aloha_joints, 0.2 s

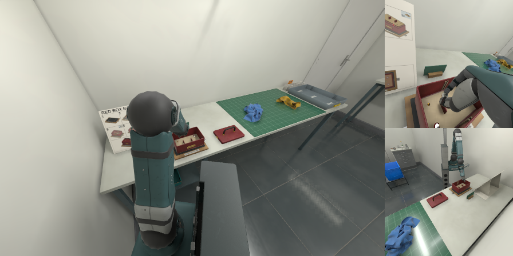R joints 89 16 127 -5 30, 103 -518 120, 30 -16 -94, -38 -93 3, 5, tips 16 32 124, 16 58 125, 7 45 63. Torso joints 563. Base. Head -83 41. Camera -50 89 723, 9 -75 -66, -99 -12 0
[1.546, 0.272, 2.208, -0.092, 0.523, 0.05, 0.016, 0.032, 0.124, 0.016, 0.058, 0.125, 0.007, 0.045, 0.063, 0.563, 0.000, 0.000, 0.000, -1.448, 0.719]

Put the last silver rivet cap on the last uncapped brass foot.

[1.546, 0.305, 2.215, -0.129, 0.524, 0.00, 0.016, 0.041, 0.121, 0.018, 0.049, 0.122, 0.007, 0.045, 0.063, 0.563, 0.000, 0.000, 0.000, -1.447, 0.719]
